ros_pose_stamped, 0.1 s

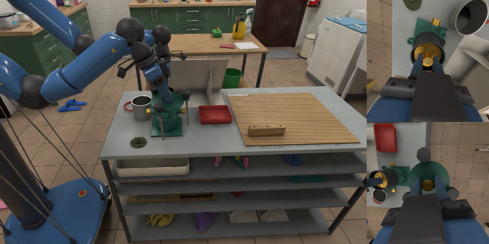R 671 -72 316, 38 10 -92, 24 -97 -1, 36. L 642 160 220, -1 0 -100, -17 99 0, 27. Base. Camera 729 -718 682, -1 80 -59, 100 0 -1
right_pose: {position: {x: 0.6708, y: -0.0718, z: 0.3164}, orientation: {x: -0.972, y: -0.119, z: -0.198, w: 0.027}}
right_gripper: {position: 0.0355}
left_pose: {position: {x: 0.6418, y: 0.1596, z: 0.2199}, orientation: {x: 0.086, y: -0.996, z: 0.000, w: 0.003}}
left_gripper: {position: 0.0267}
base: {forward: 0.0000, left: 0.0000, turn_left: 0.000}

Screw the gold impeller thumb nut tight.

right_pose: {position: {x: 0.6700, y: -0.0715, z: 0.3185}, orientation: {x: -0.972, y: -0.119, z: -0.199, w: 0.027}}
right_gripper: {position: 0.0000}
left_pose: {position: {x: 0.6408, y: 0.1600, z: 0.2204}, orientation: {x: 0.090, y: -0.996, z: 0.000, w: 0.003}}
left_gripper: {position: 0.0377}
